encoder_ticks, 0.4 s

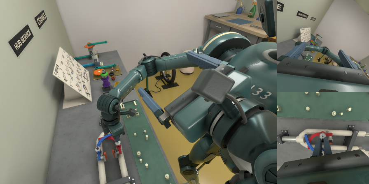R joints 73 21 -80 81 -106 92 -150, 507 -77 950, 0 0 -100, -48 88 0, 8. L joints 54 14 2 139 -100 90 37, 338 70 1357, 38 -92 -7, -85 -37 38, 110. Torso joints 463. Base. Camera 403 309 1518, -1 -77 -63, -100 6 -5
2880,2289,1141,2975,838,3090,339,8,2663,2204,2076,3630,913,3077,2474,110,463,0,0,2048

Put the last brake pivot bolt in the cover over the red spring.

2876,2286,1133,2970,835,3078,297,0,2663,2204,2076,3630,913,3077,2474,110,463,0,0,2048
